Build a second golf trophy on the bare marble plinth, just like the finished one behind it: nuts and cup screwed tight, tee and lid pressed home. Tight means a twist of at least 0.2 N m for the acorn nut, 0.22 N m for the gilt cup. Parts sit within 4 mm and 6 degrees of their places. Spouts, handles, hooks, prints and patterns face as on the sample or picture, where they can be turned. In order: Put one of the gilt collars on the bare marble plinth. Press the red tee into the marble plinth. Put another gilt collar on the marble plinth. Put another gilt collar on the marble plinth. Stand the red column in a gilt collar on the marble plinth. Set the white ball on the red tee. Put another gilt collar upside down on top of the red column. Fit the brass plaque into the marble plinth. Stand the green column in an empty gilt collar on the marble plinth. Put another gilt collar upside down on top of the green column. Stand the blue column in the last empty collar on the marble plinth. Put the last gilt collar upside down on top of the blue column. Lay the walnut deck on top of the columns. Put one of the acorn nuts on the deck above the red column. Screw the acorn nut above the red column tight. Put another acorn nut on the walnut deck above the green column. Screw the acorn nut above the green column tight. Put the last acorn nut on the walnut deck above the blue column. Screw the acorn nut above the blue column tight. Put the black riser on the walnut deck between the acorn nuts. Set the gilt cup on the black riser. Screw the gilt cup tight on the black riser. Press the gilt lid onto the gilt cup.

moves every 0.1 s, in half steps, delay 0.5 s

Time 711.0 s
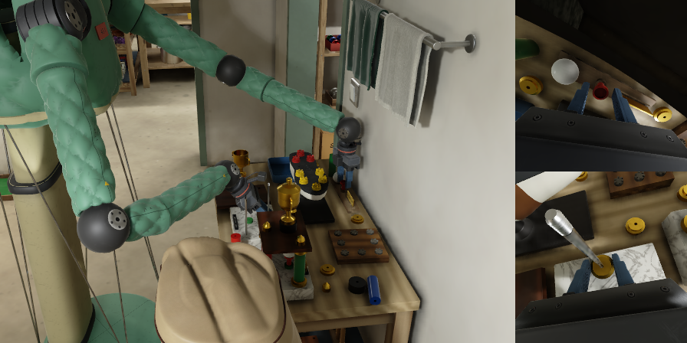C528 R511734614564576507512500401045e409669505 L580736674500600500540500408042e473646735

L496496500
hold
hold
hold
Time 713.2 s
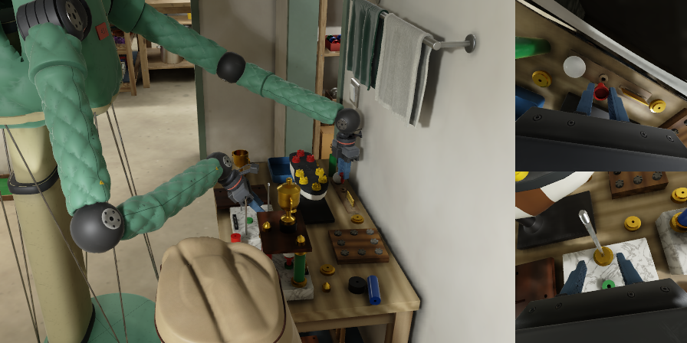C528 R503725614563577509516499401055e407666501 L578727675501600501540500408025e473644740

R553414481496474506500 L427424520e477488555
R559412478496472508500 L422424511e479488549
R561416476496470508500 L418426501e480490541
R565420474498468506500 L417432487498502502500e486492529
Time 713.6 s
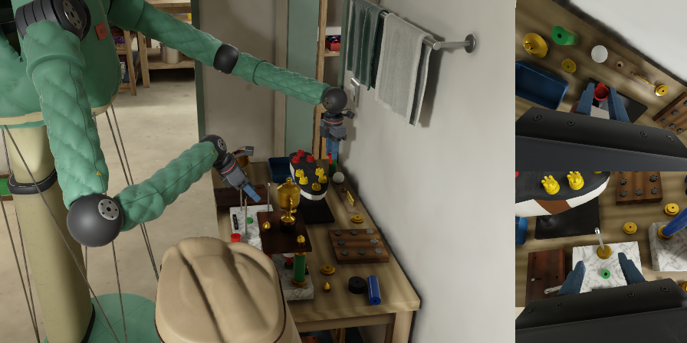C528 R500709612558580514527497404060e410656493 L566710682501600501540500408025e468642759

R566426472498468506500 L414440475
R570432470498468504500 L415454459
R574438466498466504500 L419468445
R578450457500464504500 L424484430
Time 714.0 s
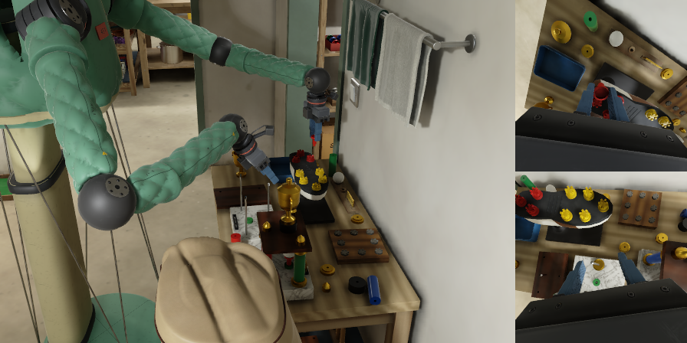C528 R514689606549584524549497413060e422637485 L548692685501600500540500408025e460638778

R579462451500464504500 L429498422
R575482447502466502500 L433510418e515526449
R567502446502468502500 L441518415500502500500e517526443
R559526442502468500500 L445530417e514532437
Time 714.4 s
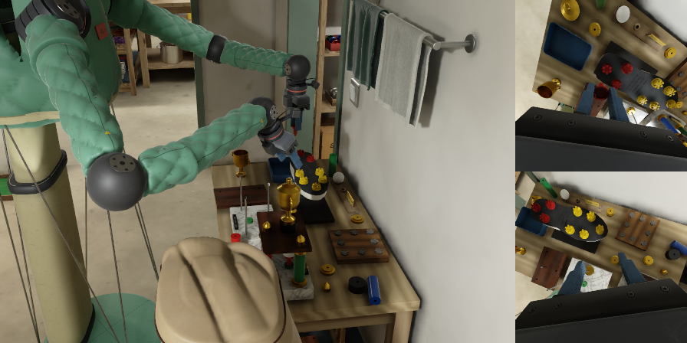C528 R530674599538586534569498428060e429624482 L530682677501600500539500408025e457639781

R549544441504466500500 L449538417e510538433
R535564444504466500500 L453542419e508538431
R527574446504468498500 L457546418e508536429
R517586449506468498500 L459552418
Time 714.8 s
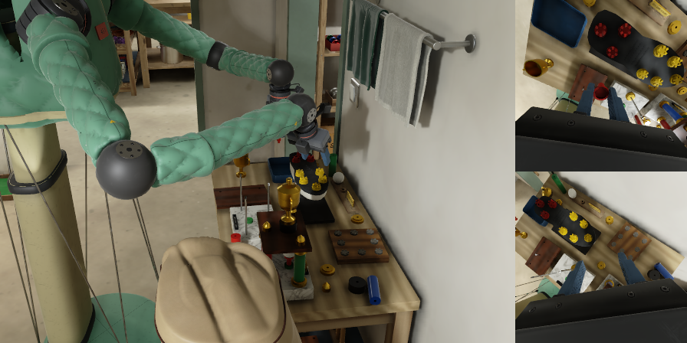C528 R547671587526586544585501448060e434619483 L516684660500600500539500408025e459644772

R505588454506470498500 L463554424
R500592458506472498500 L464558426
R496594460508472498500 L464562426
R490596465508474498500 L468566430e496530428
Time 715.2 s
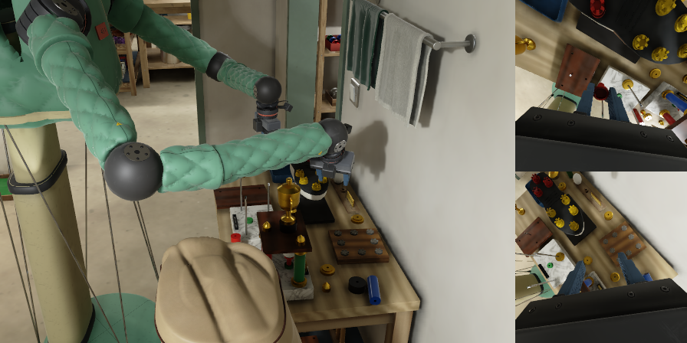C528 R555682575515585551595503468060e436622485 L507692643500600500538500408025e460650762

R486596467506476498500 L472566434e496526430
R484598467506478498500 L475558445e494524440
R482596473506482498500 L482544463
R483578483504486498500 L489528481
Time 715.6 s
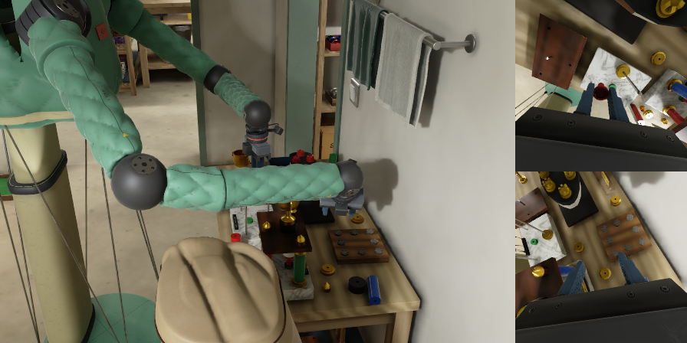C528 R557705564502581559600503493060e437633492 L498707624500600500538501408025e459661744

R485554491502492498500e520526541 L494514494
R490534499500496498500e520516531 L496504500
R494516500500498498500
R496502502
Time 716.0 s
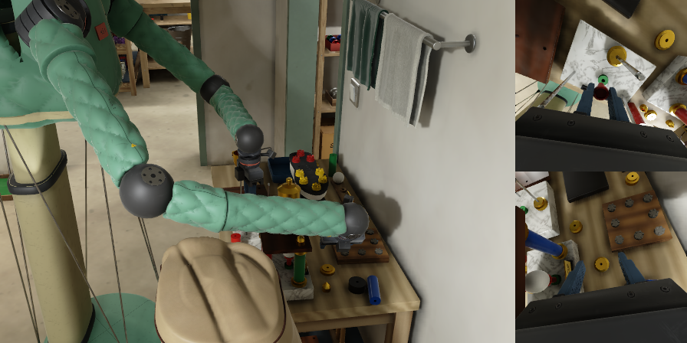C528 R554727556493577563600501510060e439642500 L493720612500600500538500408025e457666733

hold
hold
hold
hold
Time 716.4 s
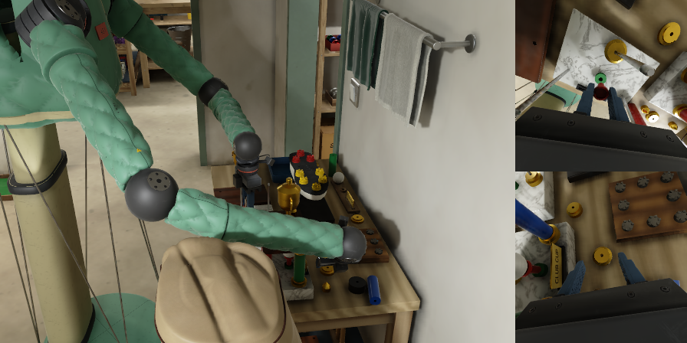C528 R552736555491576564599500514060e439645503 L493723611500600500538500408025e456667732

hold
R498494502
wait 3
L498500500
L500504502
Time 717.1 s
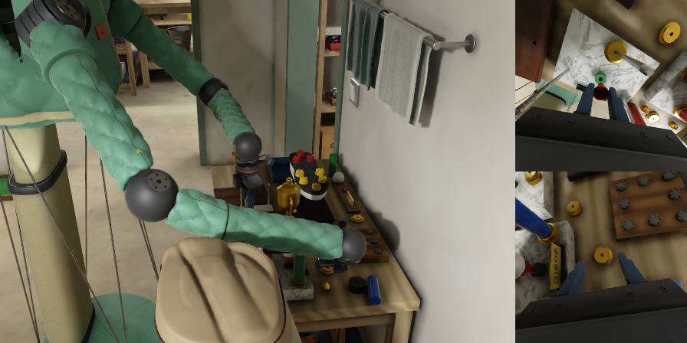C528 R552736555491576564599500514060e439645503 L493723611500600500538500408025e456667732

L500506504
L500508506
L500508504
L498508504
L498508502
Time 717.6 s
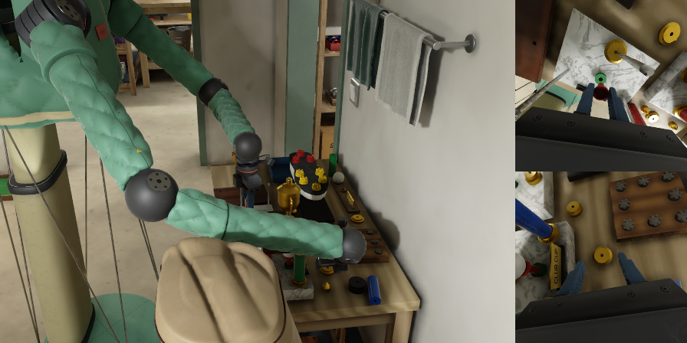C528 R552736555491576564599500514060e439645503 L493723611500600500538500408025e456667732

L498510502
L498510500
L498508502
L498512502
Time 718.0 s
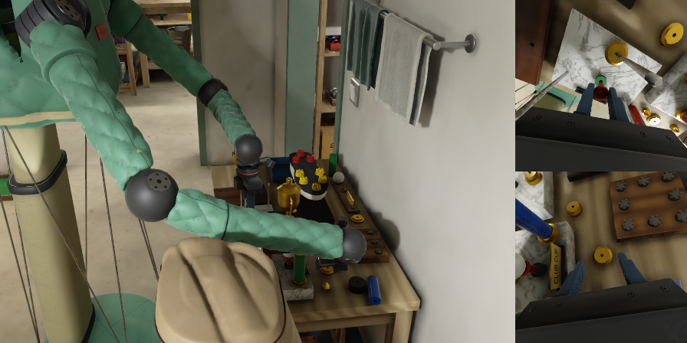C528 R552736555491576564599500514060e439645503 L493725611500600500538500408025e456668732

L498518500
L498512500
L496516500
L496520500
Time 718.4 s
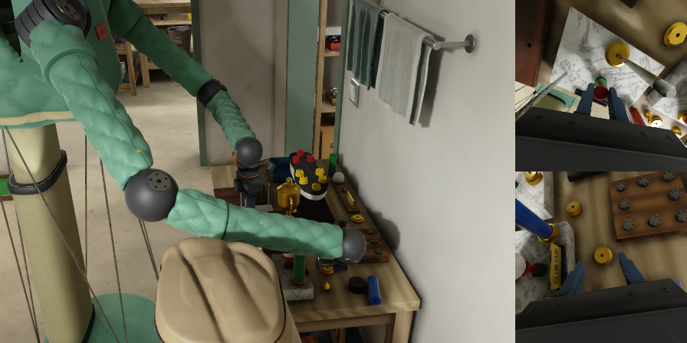C528 R552736555491576564599500514060e439645503 L493727611500600500538500408025e455668732

L498524500
L498524500500500500500
hold
hold
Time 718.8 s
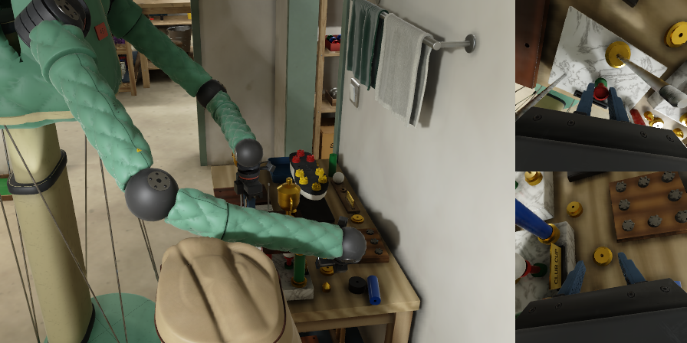C528 R552736555491576564599500514060e440645503 L494729611500600501538501408025e455669731

hold
L496528502
L496532502
hold
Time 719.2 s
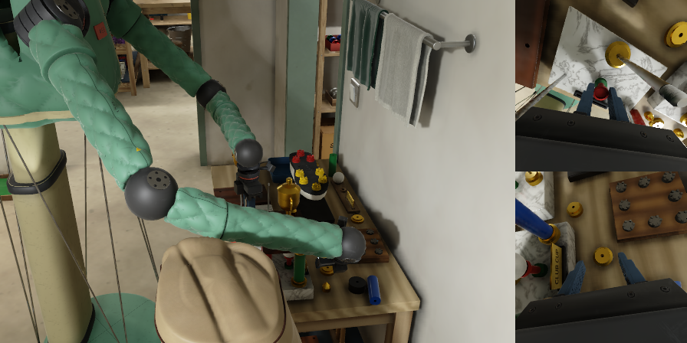C528 R551736555491576564599500514060e440645503 L494729611500600501538501408025e455669731

hold
hold
L498512500e502498496
L498498500
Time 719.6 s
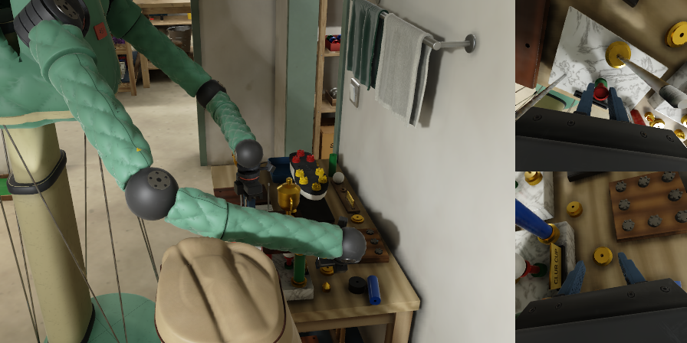C528 R552736555491576564599500514060e440646504 L494729611500600501538501408025e455669731

L498494500
hold
hold
hold
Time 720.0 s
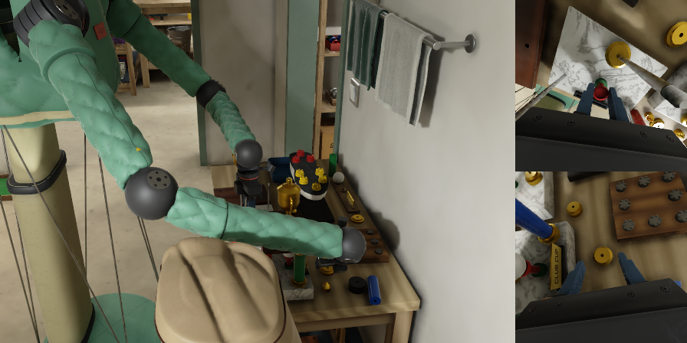C528 R552736555491576564599500514060e440646504 L494729611500600501538501408025e455669731

L498496500500500500513
hold
hold
hold
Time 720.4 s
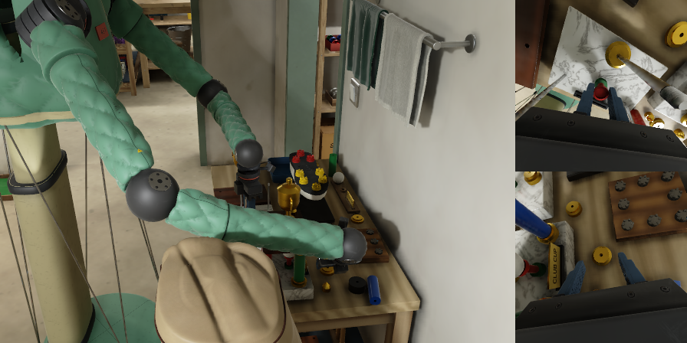C528 R552736555491576564599500514060e440645503 L494729611500600501538501408025e455668732

hold
hold
hold
hold
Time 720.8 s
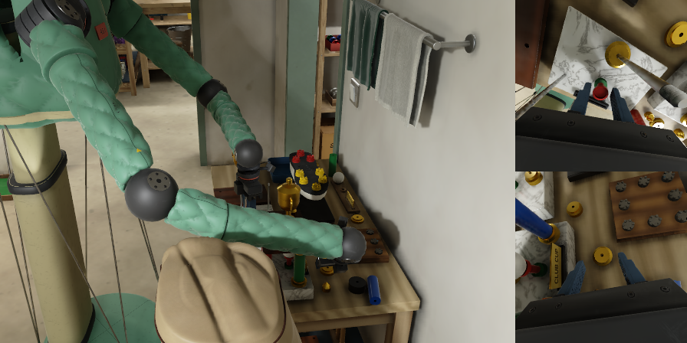C528 R552736555491576564599500514060e439645503 L494729611500600501538501408038e455668731

hold
L498500502
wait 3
Re521498517
Re531480510
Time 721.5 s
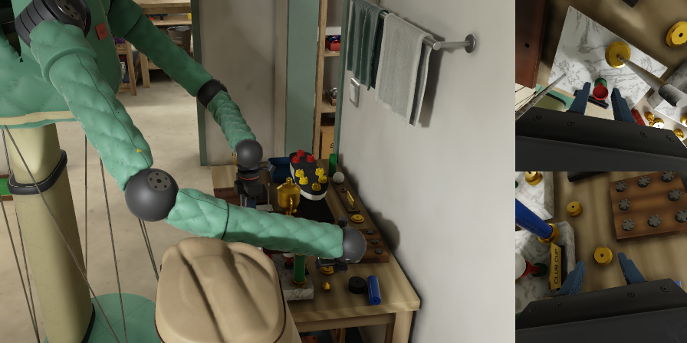C528 R552736555491576564599500514060e440645503 L494729611500600501538501408038e455668732

Re536468506
Re536466506
Re539468510
Re539468512
Re537470514
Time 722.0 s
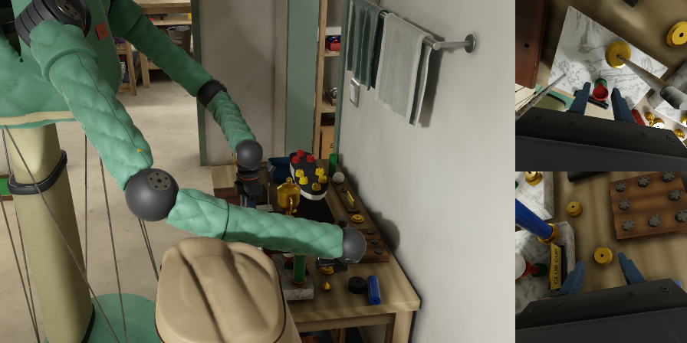C528 R552736555491576564599500514060e440644503 L494729611500600501538501408038e455668732

Re537472516
Re539474520
Re539474522
Re537476522
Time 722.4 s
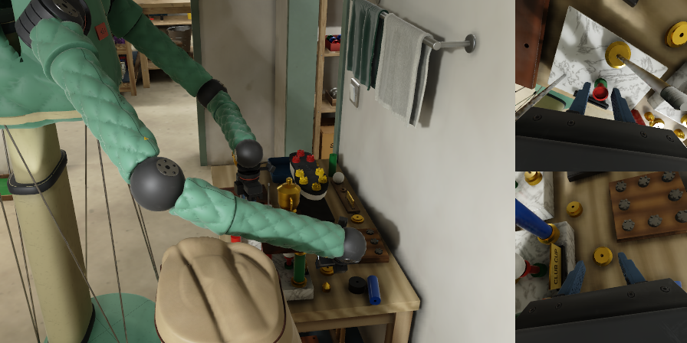C528 R552736555491576564599500514060e446633499 L494729611500600501538501408038e455668732

Re537478524
Re538478526
Re538478528
Re538480530
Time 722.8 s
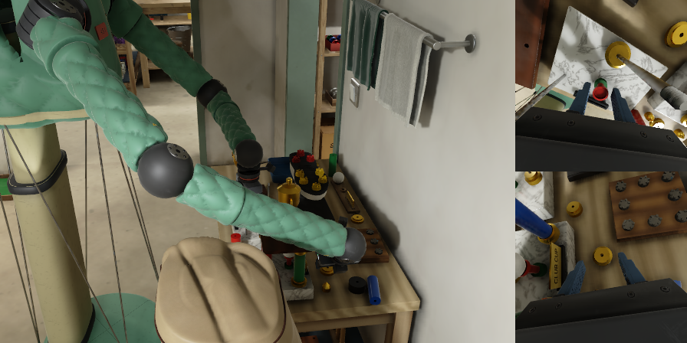C528 R552736555491576564599500514060e451624499 L494729611500600501538501408038e455668732

hold
hold
hold
R494508508
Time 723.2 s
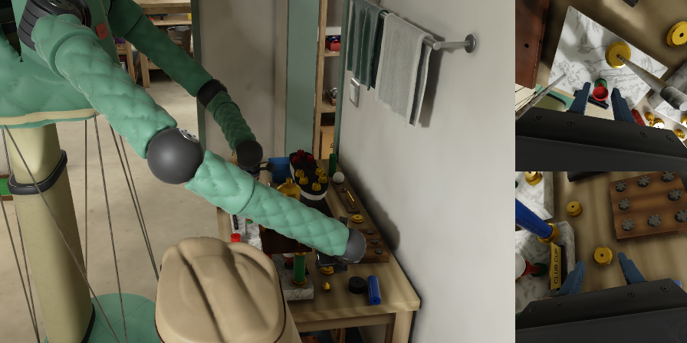C528 R552736555491576564599499514060e456616500 L494729611500600501538501408038e455668732

R493520518498498502500e512544533
R493524524
R496522526
R495518522
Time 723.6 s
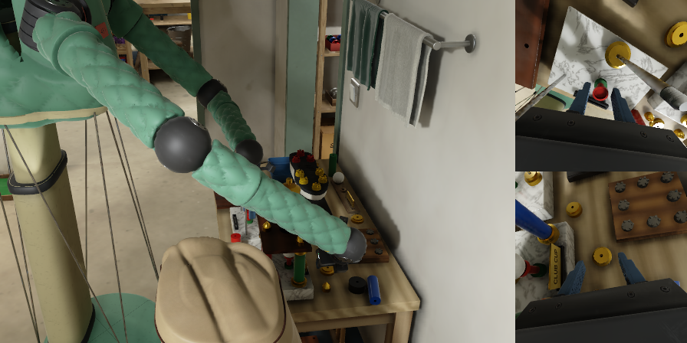C528 R552736555491576564599499514060e458614500 L494729611500600501538501408038e455668732

R495512516
R496506508
R496502506
hold
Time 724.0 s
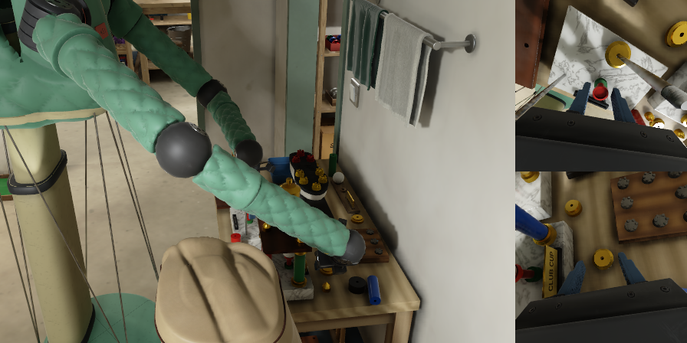C528 R551740558490577563599501515060e459618503 L494729611500600501538501408038e455668732

R498496502500500500460
R498496502500500500460
R498496502500500500460
R498496502500500500460
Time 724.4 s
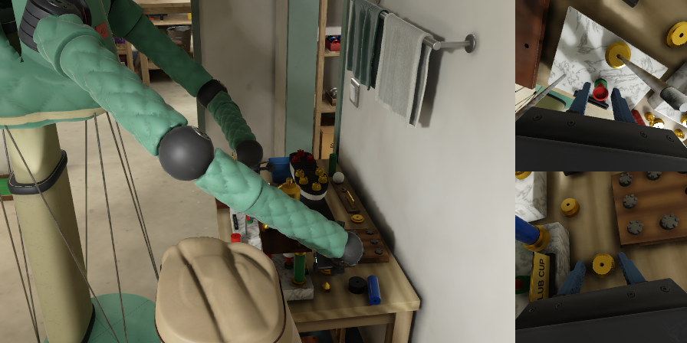C528 R551744561490577563599501515060e459621505 L494729611500600501538501408038e455668732

R498496502500500500490
R496496502500500500490
R496496502498500500490
hold
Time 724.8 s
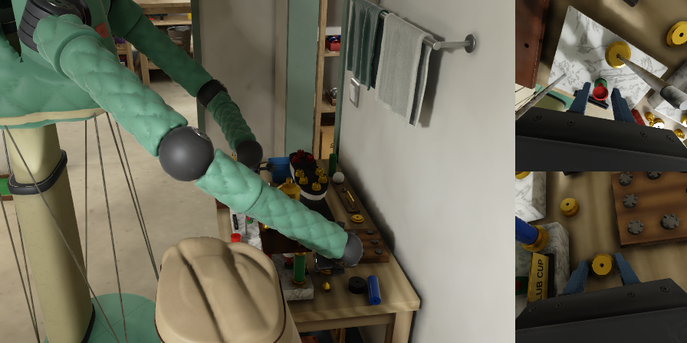C528 R551744562490577564599501515043e459621505 L494729611500600501538501408038e455668732

hold
hold
hold
hold
hold
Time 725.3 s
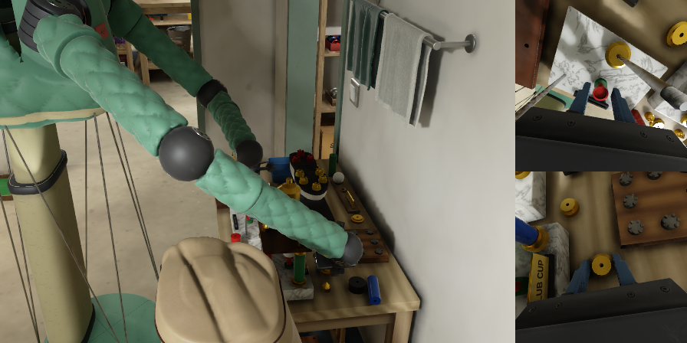C528 R551744562490577563599501515043e459621505 L494729611500600501538501408038e455668732

R498496500
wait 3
R498478502 L498476502
R500458506 L498452502498504500515
R511436517e514476505 L500432506496510498500
R524424531500502500500e527468514 L505426518494514498500
R535418544492516504500 L514426539492520498500
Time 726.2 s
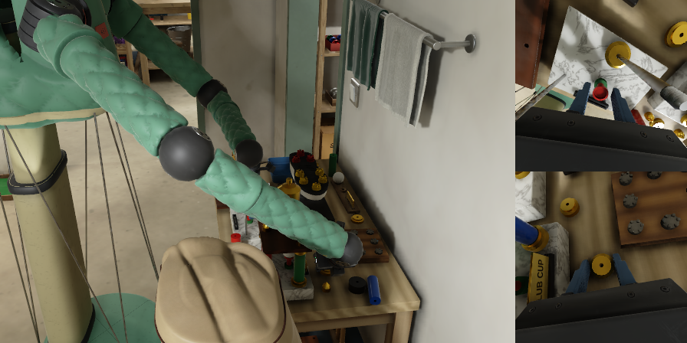C528 R551744562490577563599501515043e459621505 L494729611500600501538501408038e455668732

R541418554483530511500 L522432559492524498500e520458561
R542418560477542513500 L528436572490528497500e516454575
R538422560473550512500 L531442580488532497500
R523432557475554512500e548408537 L531450584488534495500
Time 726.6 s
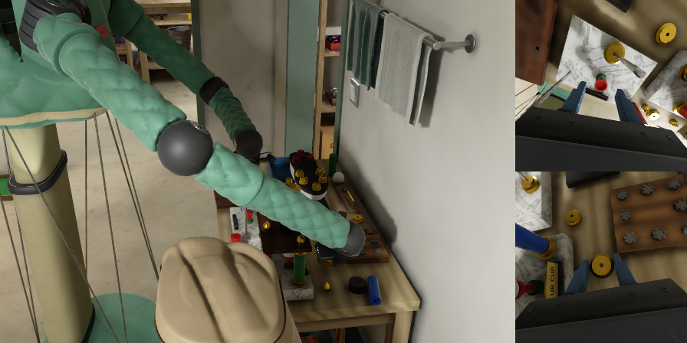C528 R554733565490577563599501514043e460613502 L494717613501600498532498405053e458664735

R509436554477556509500 L533456584488536493500
R489448545478554507500 L533464582488536493500
R472456540482554505500e548396559 L533470582485536491500
R464466530486548503500 L528480572487532491500
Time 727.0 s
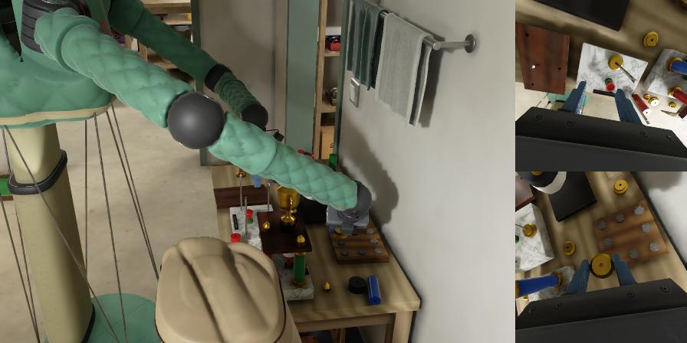C528 R563717577500586552598509484043e468596504 L501703627502600490512490401053e460655753

R463476520488538503500 L524486559492526492500
R463486512490534503500e523458545 L521492551492524494500
R463486510490534501500e507488516 L521492547492522492500
R460488508492534498500e500504500 L521496547494522492500
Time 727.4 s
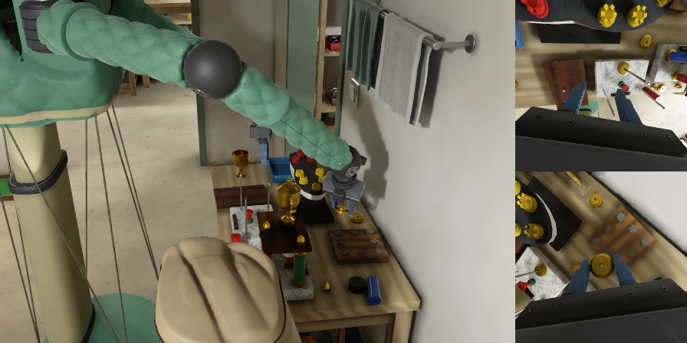C528 R562706587514593535583509445043e476570512 L509696645503598480484480403053e457647773

R460486506494534496500e500512496 L523496549493522490500
R458490506494536496500e495522486 L521500549491522490500
R452490507492538496500e488542471 L523502555491524490500
R444490505492546494500e477568451 L530508564489530487500
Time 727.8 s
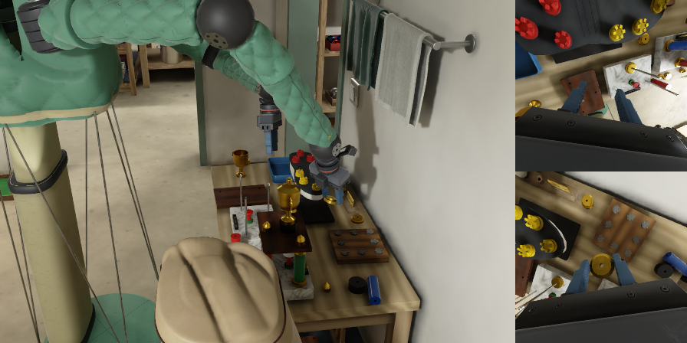C528 R555702590521595523565504424043e480553521 L514694657504596472465475410053e452642784

R434488506493554488500e468592440 L541514578487536483500
R426488504493560484500e462610438 L545524583487538481500
R422486501495562480500e461614452 L547530581487538479500e489500513
R418486499497562478500e474594473 L549540579487538479500e481506515
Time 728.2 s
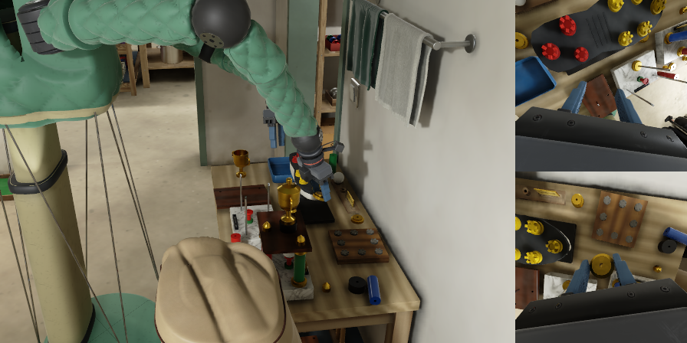C528 R546700592528595512543499410043e477555515 L519694667505594466448473419053e448639792

R414486499497560476500e494562496 L550544573487536477500e484510505
R404490500498560472500e503554510 L548558571487534477500
R400490500498556472500e507552516 L550562563489530477500
R396490498500548474500e503554514 L549568553491528477500
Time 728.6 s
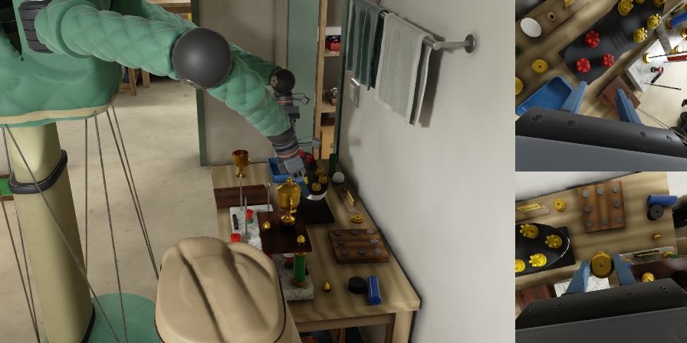C528 R531698592539592492500491400043e467576500 L529700684506589455424475439053e440636802

R396492496501540476500e503552516 L549572547491526479500
R418498495499524484500e503538512 L546578535493524480500
R444504497e502522506 L544580525495520482500
R470504498e502510506 L533564510495514486500
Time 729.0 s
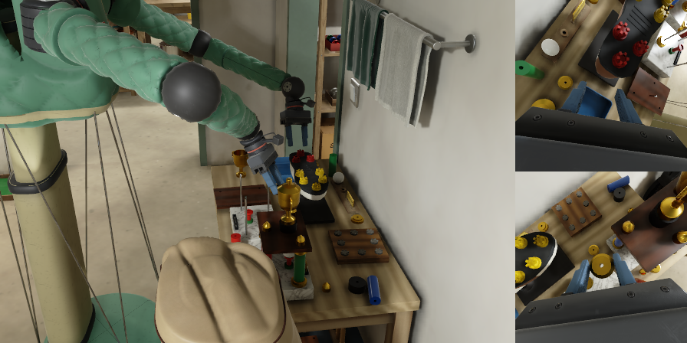C528 R512695592548583472456495410043e465588499 L541712699508583445409484463053e436639803

R484504499 L520544501497508490500
R492502498 L510522495500504494500
L502510494
L498500496500502498500
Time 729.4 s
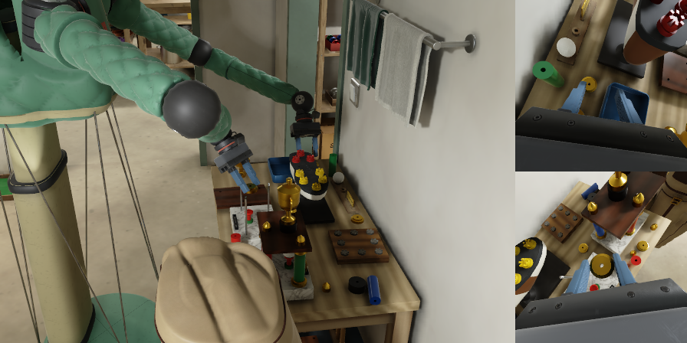C528 R494694592552577462440501420043e464596500 L552729708508578438402495481053e438647795

hold
L498498500
hold
hold
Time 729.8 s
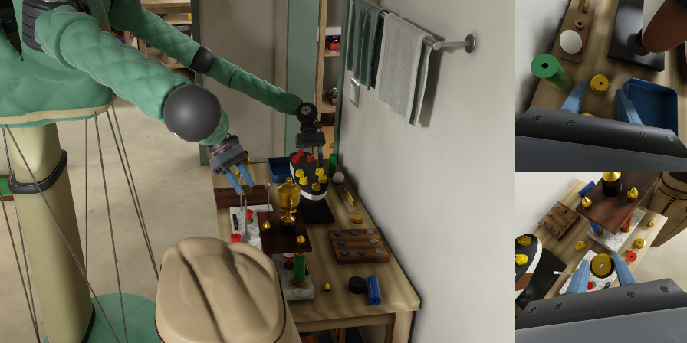C528 R492696592551577462440501420043e464597500 L555736708509576436401499485053e439651790

hold
L498496498
R498498498 L498494498
hold
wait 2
